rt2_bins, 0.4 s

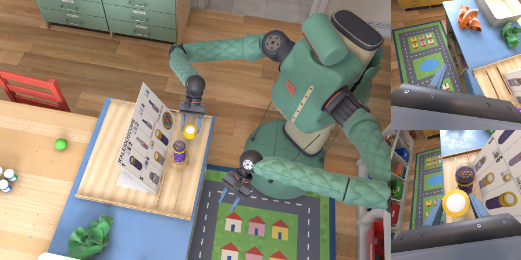R 668 -155 186, 49 49 -72, 71 -70 0, 60. L 777 235 266, 62 19 -76, 22 -97 -6, 44. Base. Camera 1204 563 1744, -31 -39 -87, -80 60 2

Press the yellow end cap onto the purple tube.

0 151 117 162 128 129 120 140 128 128 128 128 128 128 153 128 128 128
